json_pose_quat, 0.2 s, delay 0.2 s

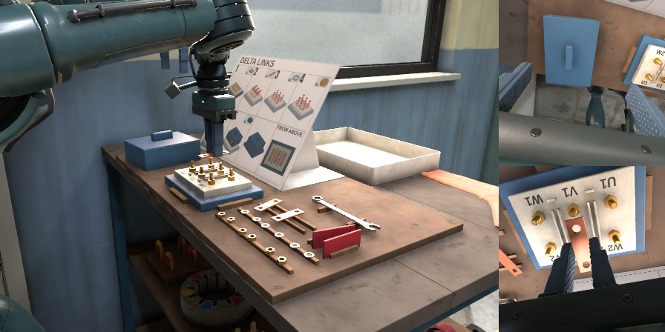R 482 76 106, 0 -1 -100, -1 100 -1, 18. L 498 321 266, 0 0 -100, 0 -100 0, 110. Base. Camera 79 -711 355, 50 81 -31, 85 -53 0
{"right": {"position": [0.482, 0.076, 0.106], "rotation": [0.001, -0.005, 1.000, -0.006], "gripper": 0.018}, "left": {"position": [0.498, 0.321, 0.266], "rotation": [0.000, -1.000, 0.000, 0.000], "gripper": 0.110}, "base": [0.000, 0.000, 0.000]}

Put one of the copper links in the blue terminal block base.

{"right": {"position": [0.476, 0.118, 0.096], "rotation": [0.003, -0.001, 1.000, -0.003], "gripper": 0.014}}
